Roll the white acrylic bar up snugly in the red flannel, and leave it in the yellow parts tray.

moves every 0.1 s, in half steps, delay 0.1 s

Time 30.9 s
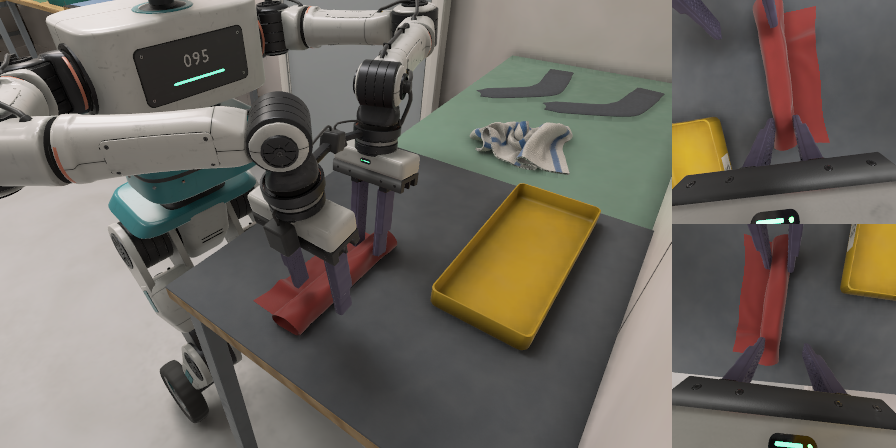C538 R492616354510599512577500436069e409551345 L510624388499598481424511564032e535558471

R529512479 L511498495453498442500
R516516488 L510500493452500441500
R502516496 L508502494455500444500e496514484
R497510502 L500502497463500455500
R495506504 L497502500472500468510
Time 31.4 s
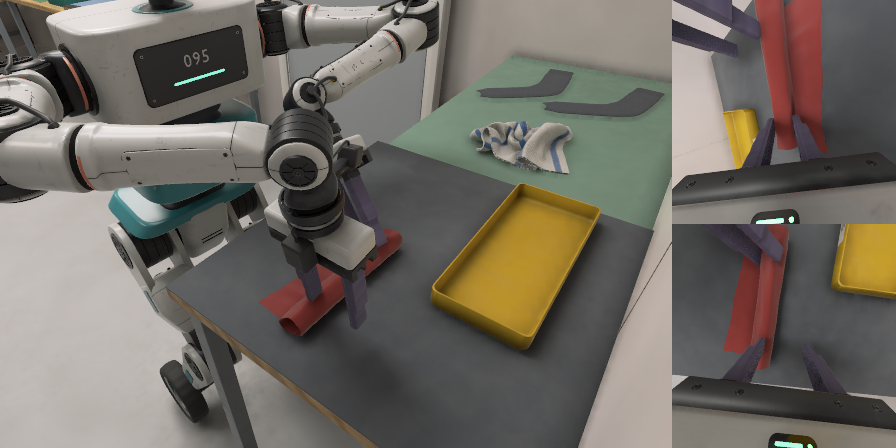C538 R496619351510599512577500436069e415554347 L512623387543570444446570546033e537557475

L499502498484500485505
hold
hold
R500502500 L498502501
R495502504 L490502507
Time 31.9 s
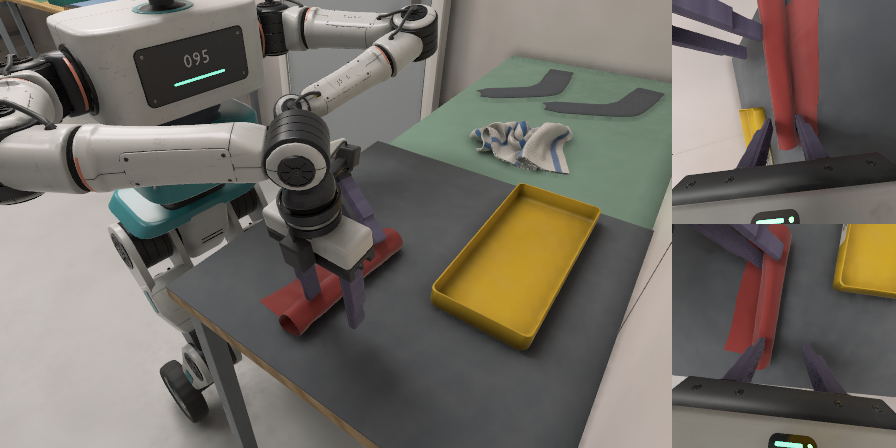C538 R496619351510599512577500436069e414554347 L511623387550560437454580539038e536561472

R489502508 L484498512
R482502513 L477494516501500502500
R480502517 L478492518507500507530
R477498519 L486484515523500525500
R475494520 L494480509539498544500
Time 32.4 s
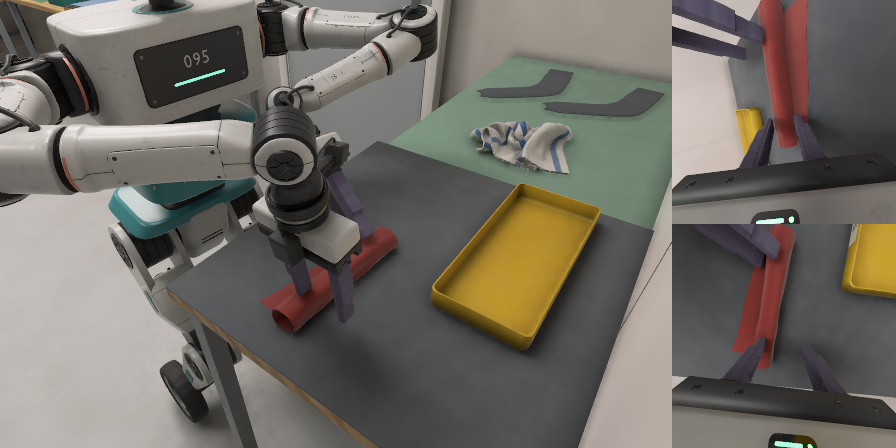C538 R492619355510599512577500436069e410553345 L506622391547565440450575543038e536560471

R477496519 L505484496548498556500
R480502517 L514494485550500563500
R485512513 L515508484546500560500
R488520511 L509518489540500552500
R492520506e493500497 L504518495526500536500
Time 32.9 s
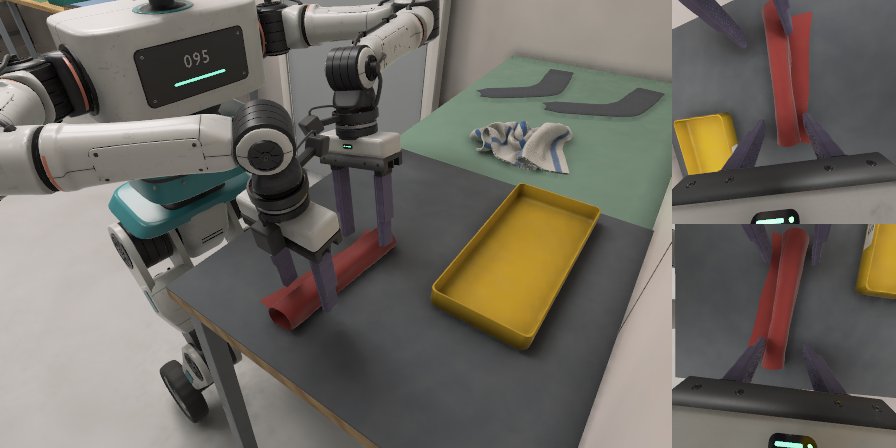C538 R486620359510599512577500436069e405553343 L509620389503597478424517563068e536555474

R496514501500500500460 L502514499514500519460
R500508503500500500460 L503510500506500508460
R498510501500500500460 L502510499501500502460
hold
R500502500500500500460 L500502500499500498460
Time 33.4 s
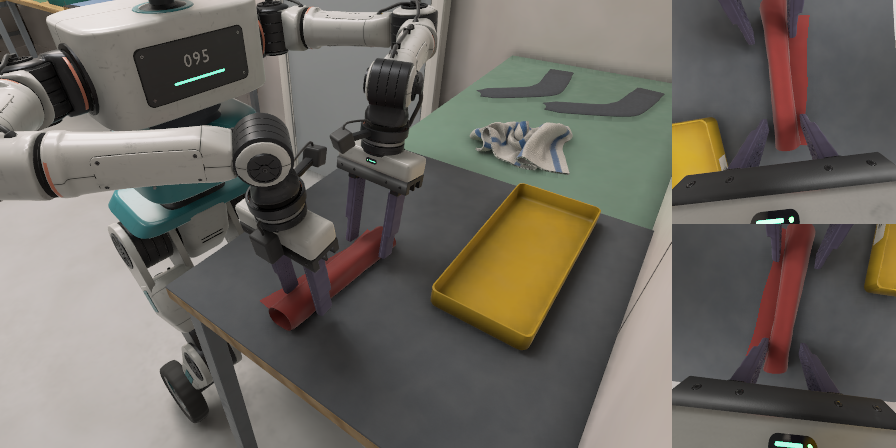C538 R485623360510599512577500436046e404553343 L509624388489599488424499564047e535559469

R502500499500500500465 L500500500499500498464
hold
hold
hold
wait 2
R503500498486500483500 L503498498488500484500e506484518
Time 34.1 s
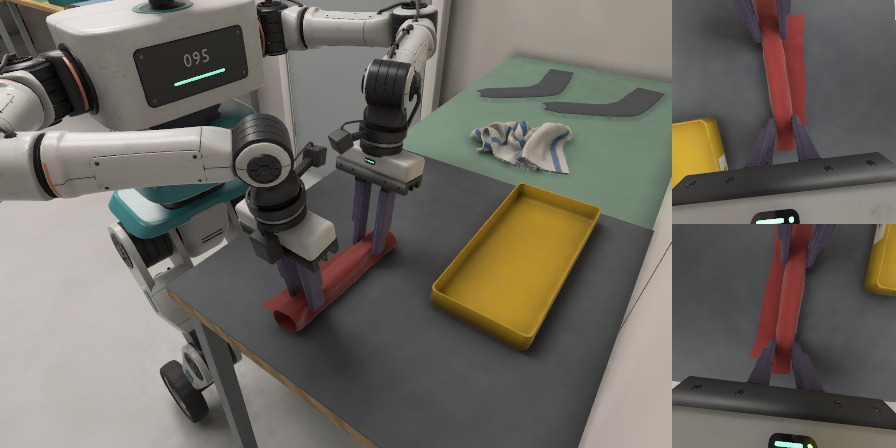C538 R485623360510599512577500436029e404554343 L509624388490599488423500564028e535559469

R504498495471502467500 L505496496473500465500
R502496496462502454500 L504496499460500452500
R503498493457500447500 L506498498457500447500
R503500493457500447500 L506500498458500449500
R502502496460500452500e468522493 L504502499462500451500
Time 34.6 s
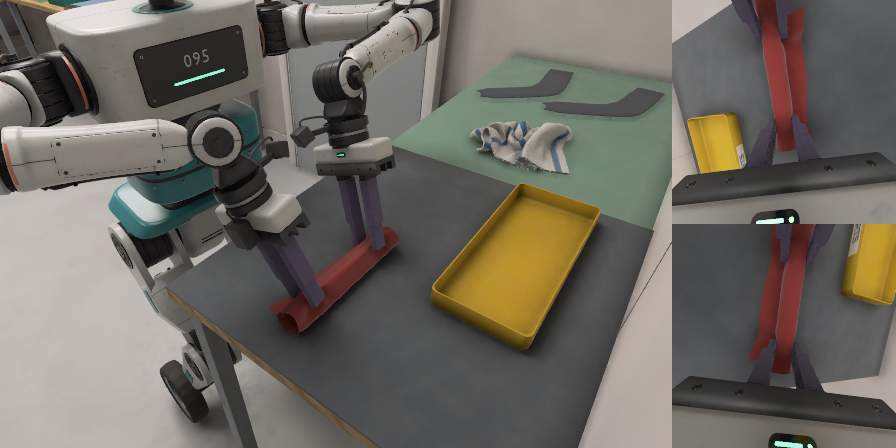C538 R486623359541590485570458442029e390552339 L510623388522590461430542558028e537555476

R502502496465500459500 L504502499467500457500
R500502497471500464500 L502502499471500464500
R500502497478500474500 L502502499478500474500
R500500500487500485510 L500500500487500482510
R500500500494500492506 L500500500494500492506
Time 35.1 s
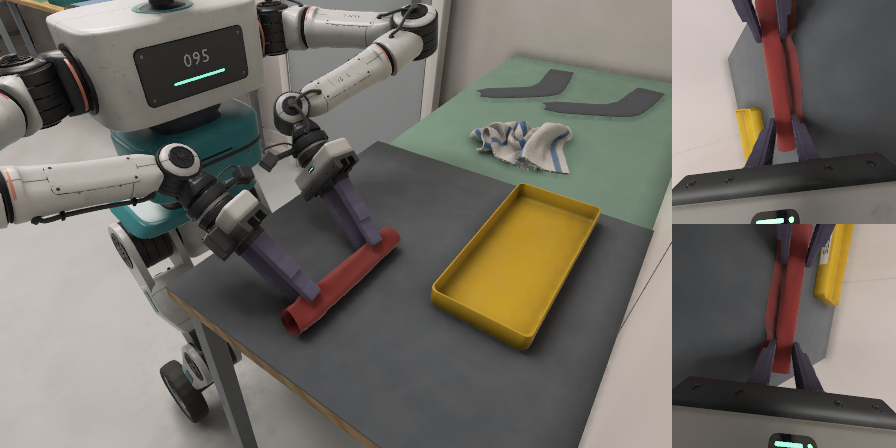C538 R486623359570560462547421461029e384562338 L510623387549560437453579539028e536561471

R500500500
hold
hold
R494498505 L495500506
R487498512 L487498512
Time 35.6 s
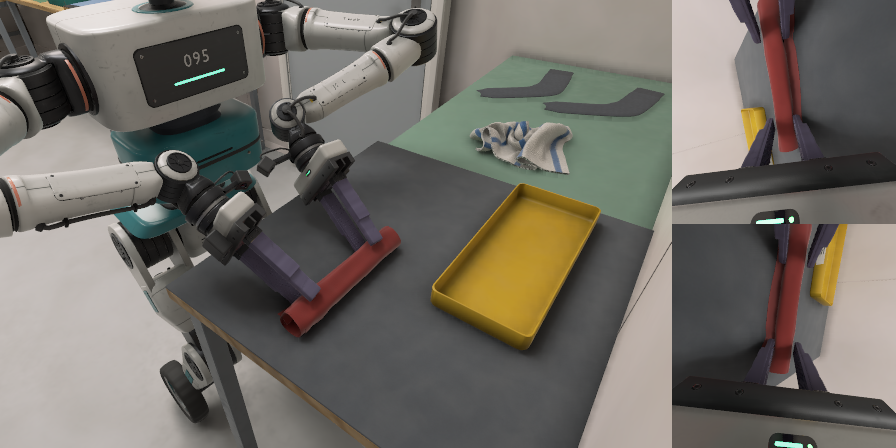C538 R486623359572557460544418463035e384564338 L510623387552557436456582537034e535562470

R480496517501500502500 L480496517501500502500
R478494518505502506533 L477494519505500504534
R482490513513502518500e501460502 L481490514514500517500e507492513
R489486508525500531500 L491484509527498530500
R492480503531500539500e498442504 L496480505534500540500e515516538
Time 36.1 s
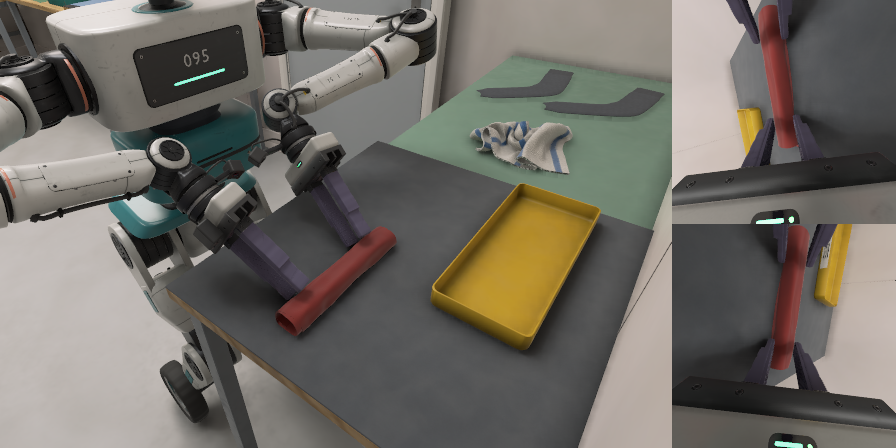C538 R482622363568563463549423459035e383560338 L506622392548563439451577541034e536562471

R482474481530500535500e475466503 L501484487540500548500e506538523
R466470456524500527500e450480502 L508496470545500556500e498516487
R452464436520500525500e440486502 L495500452545500556500
R445460434519500523500e446488504 L480506445539500551500
R444456437519500523500e457484506 L470518445530500538500
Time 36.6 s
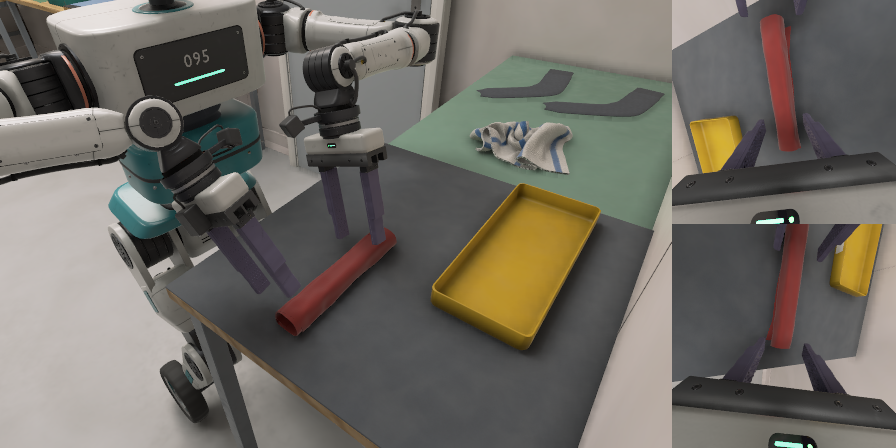C538 R474614354546587481567452443068e374551339 L505619386511595471426527562068e535564470

R444452439520500525500 L465528449519500526500
R447454447519500523500 L472532461509500513500
R450458452515500521500 L485530476502498503460
R459462463512498516500 L495522489499498498460
R468472473509500513500 L498514497499500498460
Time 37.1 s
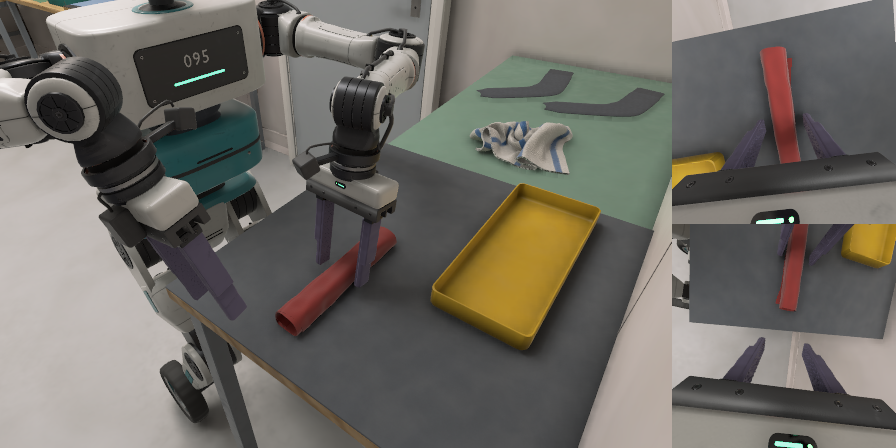C538 R459601339527596498574478437068e367547340 L498625374489599489424499565068e526568454

R483484483506500508500 L500506500499500498460
R495494494 L500502500500500500490
L503502500500500500490
L500502500500500500490
L500502500500500500490
